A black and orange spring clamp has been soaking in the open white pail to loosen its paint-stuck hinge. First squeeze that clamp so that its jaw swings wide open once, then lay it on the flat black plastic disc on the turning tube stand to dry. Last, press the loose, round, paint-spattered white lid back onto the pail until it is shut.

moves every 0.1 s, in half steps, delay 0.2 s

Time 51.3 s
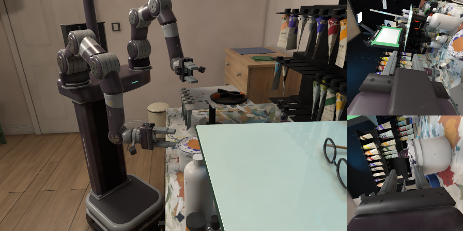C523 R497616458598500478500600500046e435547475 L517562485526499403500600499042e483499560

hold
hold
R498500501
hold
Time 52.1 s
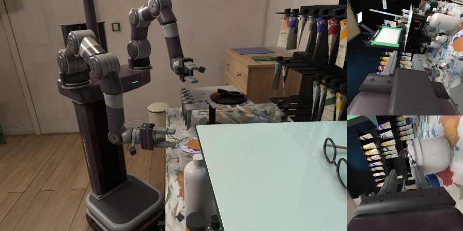C523 R497616458598500478500600500046e435547475 L517562485526499403500600499042e483499560

R512480499507500535460
R525484496509500544500
R545496490510500548500 L500498503
R561506487510500548500
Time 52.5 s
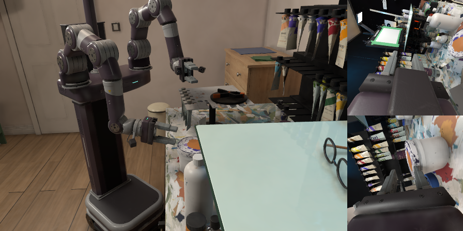C523 R499613457595525479476597506046e435530478 L517562485526499403500600499042e483499560

R566510487510500545483
R559510487509500541500
R537516492505500529500
R516520495502502516500
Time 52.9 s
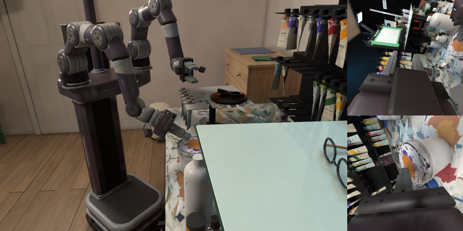C523 R514615454581556483446583512000e441521483 L517562485526499403500600499042e483499560

R504522499
R498518501
R496516501
R496524501
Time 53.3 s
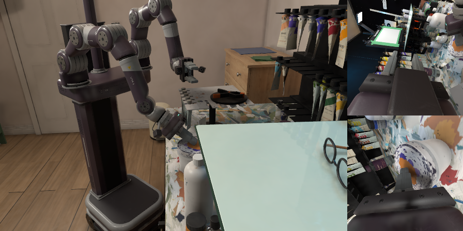C523 R516619453577561483441579514000e443523484 L517562485526499403500600499042e483499560

R496530501500500503500
R496534501
hold
R498532501
